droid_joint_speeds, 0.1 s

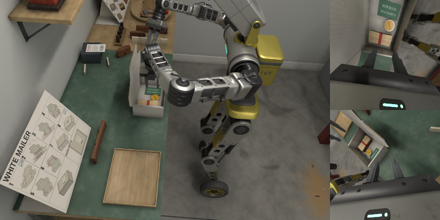R joints 50 58 -35 104 95 -79 -11, 476 -217 215, 25 58 -77, 75 -62 -22, 34. L joints 103 28 -102 99 101 -81 -23, 439 80 181, 0 -3 -100, -100 2 0, 43. Torso joints 473. Base. Camera 352 977 1082, 1 -64 -77, -100 -6 4

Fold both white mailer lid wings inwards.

[0.16, -0.23, -0.01, -0.31, 0.17, -0.22, -0.67, 0.69, 0.17, 0.59, 0.11, 0.21, 0.11, -0.27, -0.35, 0.64, 0.000, 0.000, 0.000, 0.00]
